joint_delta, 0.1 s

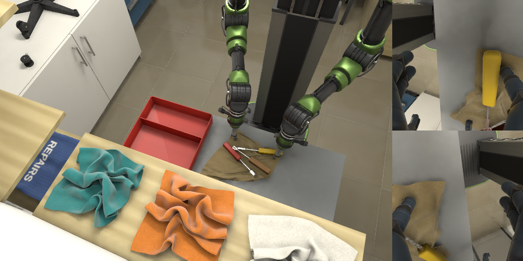R joints -22 -20 107 -6 -66 -151, 307 -113 38, -32 10 -94, -94 6 32, 119, tips 0 -69 146, 12 67 147, -12 67 147. L joints -27 -14 102 -5 -67 -150, 334 68 38, -32 -10 -94, 95 -2 -32, 119, tips 0 69 145, 12 -67 147, -12 -67 147. Torso joints 751. Base. Camera 951 33 1183, -42 -24 -88, -38 92 -8

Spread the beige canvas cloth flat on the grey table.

R509495498529502457494t500505501i500500500m500500500 L486481512487486538485t500495502i500501500 B500500500
